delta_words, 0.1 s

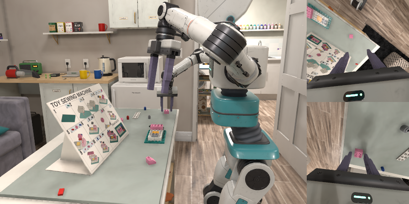R 81 442 1591, 0 92 39, -100 0 -1, 49. L 12 162 860, -16 98 -11, 58 0 -82, 73. Base. Camera 1303, 0 24 97, 100 2 0

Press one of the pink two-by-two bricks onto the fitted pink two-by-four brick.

R left 1 down 6 tipaway 0 L right 0
